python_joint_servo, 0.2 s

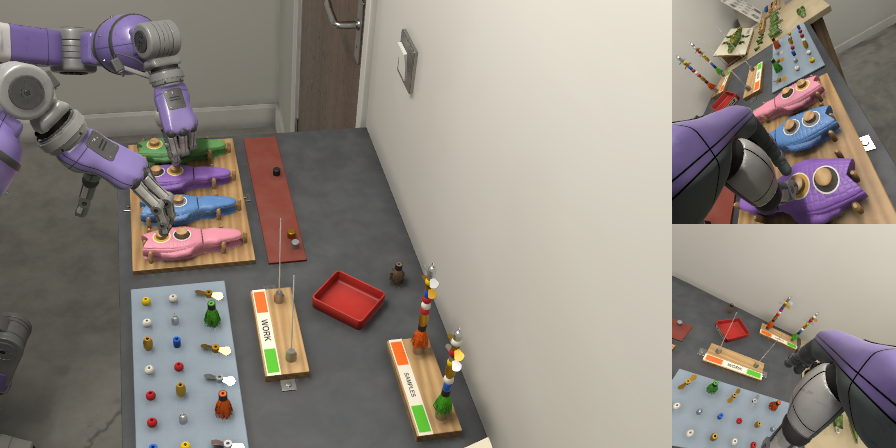R joints 129 59 -61 107 -103 98 -137, 521 -255 302, 0 0 -100, 100 0 0, 96, tips 15 -12 123, 21 106 124, 4 106 125, -13 107 122. L joints 69 50 -26 113 79 -83 -17, 484 182 75, 0 0 -100, -51 86 0, 0, tips 15 -35 123, 16 -57 124, 7 -44 67, -10 -41 60. Torso joints 379. Base. Camera 828 -1165 1088, -2 76 -65, 100 7 6
right.servo_j([2.245, 1.022, -1.062, 1.862, -1.793, 1.713, -2.383])
right.gripper.move(0.096)
right.move_thumb(0.015, -0.012, 0.123)
right.move_index(0.021, 0.106, 0.124)
right.move_middle(0.004, 0.106, 0.125)
right.move_ring(-0.013, 0.107, 0.122)
left.servo_j([1.206, 0.879, -0.459, 1.976, 1.384, -1.447, -0.304])
left.gripper.move(0.000)
left.move_thumb(0.015, -0.035, 0.123)
left.move_index(0.016, -0.057, 0.124)
left.move_middle(0.007, -0.044, 0.067)
left.move_ring(-0.010, -0.041, 0.060)
torso.move(0.379)
base.move(0.000, 0.000, 0.000)

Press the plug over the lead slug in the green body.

left.servo_j([1.207, 0.879, -0.459, 1.975, 1.386, -1.449, -0.305])
left.gripper.move(0.003)
left.move_thumb(0.015, -0.032, 0.124)
left.move_index(0.015, -0.060, 0.125)
left.move_middle(0.006, -0.044, 0.075)
left.move_ring(-0.010, -0.040, 0.066)
